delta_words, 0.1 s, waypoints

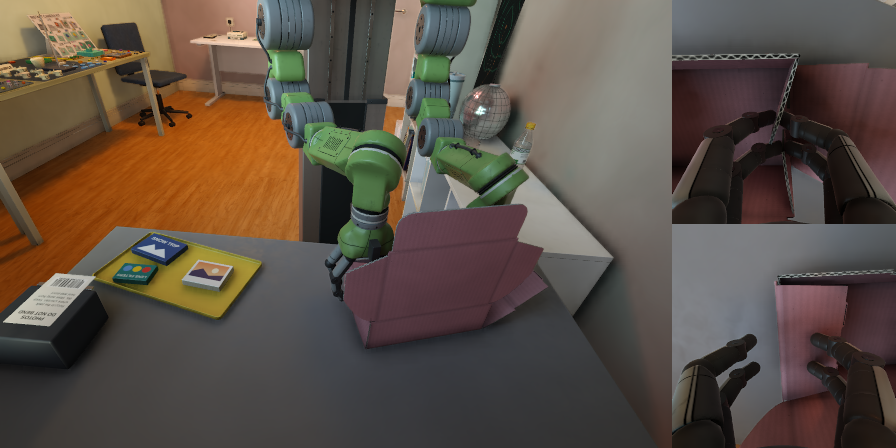R 73 456 456, 1 100 0, 98 -1 21, 59, tips 19 -38 147, 18 38 146, -18 35 146, -18 -38 147. L 294 502 516, 0 100 0, 98 0 19, 0, tips 18 -1 141, 18 -15 144, -18 -7 139, -18 7 139. Base. Camera 541, 3 57 82, 100 -6 0

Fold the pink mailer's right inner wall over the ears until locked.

R right 4 down 13 away 2 tipaway 0 open 1t500500500i500502500m500505501r500500500 L left 1 down 4 tipaway 0t500490494i500514494m500510495r500489494 B499500500
